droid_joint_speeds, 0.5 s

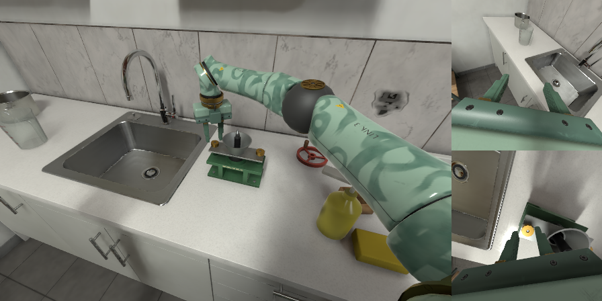R joints 99 21 -96 40 -120 107 -3, 644 -261 1025, 1 -1 -100, -20 -98 1, 33. L joints 52 46 -25 129 67 -116 -96, 545 286 1170, 86 7 -50, 9 -100 1, 72. Torso joints 351. Base. Head -28 38. Camera 138 -40 1400, 70 -36 -62, -46 -89 0

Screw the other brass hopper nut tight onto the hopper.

[-0.06, 0.04, -0.05, 0.07, 0.08, -0.14, -0.76, 0.70, 0.00, 0.00, 0.00, 0.00, 0.00, 0.00, 0.00, 0.35, 0.000, 0.000, 0.000, 0.000, 0.00, 0.00]
